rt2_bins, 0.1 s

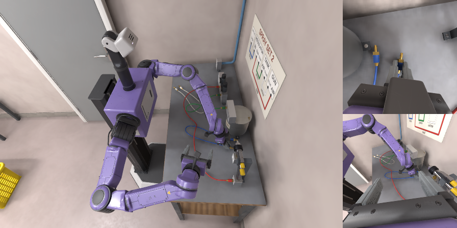R 436 -286 330, 16 89 -42, 99 -16 5, 94. L 600 -81 24, 42 -13 -90, -31 -95 0, 14. Base. Camera 460 -667 1080, -19 60 -77, 98 15 -12

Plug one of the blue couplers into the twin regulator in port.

0 128 128 128 128 128 128 0 116 122 137 128 128 128 255 128 128 128
